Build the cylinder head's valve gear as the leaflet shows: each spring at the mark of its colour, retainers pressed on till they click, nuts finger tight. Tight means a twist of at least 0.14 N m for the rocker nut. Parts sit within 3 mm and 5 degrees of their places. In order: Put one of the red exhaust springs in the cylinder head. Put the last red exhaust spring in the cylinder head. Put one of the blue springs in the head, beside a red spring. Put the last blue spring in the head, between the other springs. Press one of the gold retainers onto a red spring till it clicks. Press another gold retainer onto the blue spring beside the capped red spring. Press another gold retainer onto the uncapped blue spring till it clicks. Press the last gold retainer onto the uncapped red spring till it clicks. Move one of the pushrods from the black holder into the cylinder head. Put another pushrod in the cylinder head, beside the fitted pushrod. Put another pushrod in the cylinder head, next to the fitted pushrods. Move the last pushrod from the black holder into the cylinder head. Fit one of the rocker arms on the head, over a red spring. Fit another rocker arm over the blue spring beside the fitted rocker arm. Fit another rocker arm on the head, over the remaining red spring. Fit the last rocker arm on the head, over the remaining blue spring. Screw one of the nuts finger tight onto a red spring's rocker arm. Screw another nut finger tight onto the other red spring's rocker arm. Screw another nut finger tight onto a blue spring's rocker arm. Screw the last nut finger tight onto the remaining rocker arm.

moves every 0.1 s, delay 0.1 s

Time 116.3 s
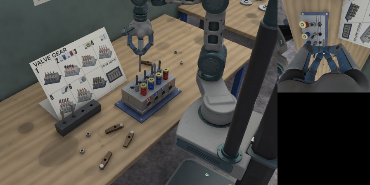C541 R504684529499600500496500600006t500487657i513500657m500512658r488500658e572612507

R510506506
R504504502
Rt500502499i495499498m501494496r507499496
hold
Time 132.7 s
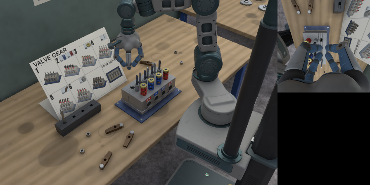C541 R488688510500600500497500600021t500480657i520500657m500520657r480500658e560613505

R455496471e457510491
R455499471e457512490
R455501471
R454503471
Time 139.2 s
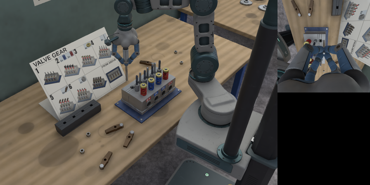C541 R490685512500600500496500600006t500487657i514500657m500512657r489500657e561612505

R503504502
hold
hold
hold
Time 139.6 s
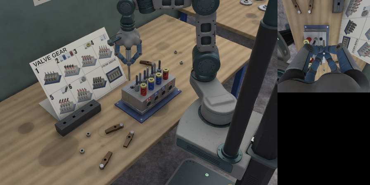C541 R491686512500600500497500600006t500487657i514500657m500512657r489500657e562612505

hold
R505503496
R510507493
R509510494
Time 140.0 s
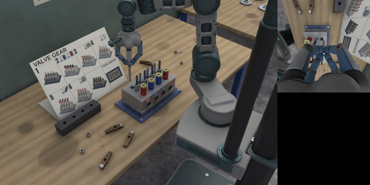C541 R492687511500600500497500600006t500487657i514500657m500512657r489500657e563612505

R505511496
R502511498
R500510499
R500509500
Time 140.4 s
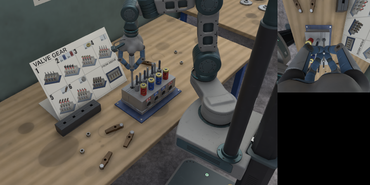C541 R494692510500600500497500600006t500487657i514500657m500512657r489500657e564612504

R500510500
R501512500
R500514500
R501516500
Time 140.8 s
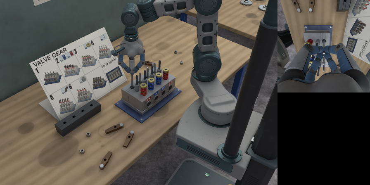C541 R494697510500600500497500600006t500487657i514500657m500512657r489500657e563612505

R501518500
R501519500
R500518500
R500515500
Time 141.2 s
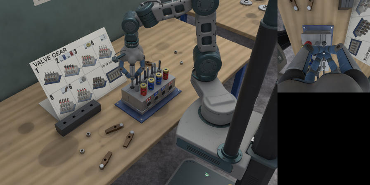C541 R494706510500600500497500600006t500487657i514500657m500512657r489500657e560613505

R500511500
R501506500
hold
Rt500503498i495499498m500496498r505499498
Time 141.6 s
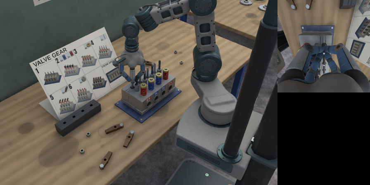C541 R494709510500600500497500600006t500487657i514500657m500512657r489500657e559613505

hold
Rt500503499i496499499m500497499r503499499
Rt500501500i499500499m500499499r501500499
Rt500499501i501500500m500501500r499500500
Rt500497500i503500500m500503500r497500500
Rt500494500i505500500m500505500r495500500
Rt500494500i506500500m500506500r493500500
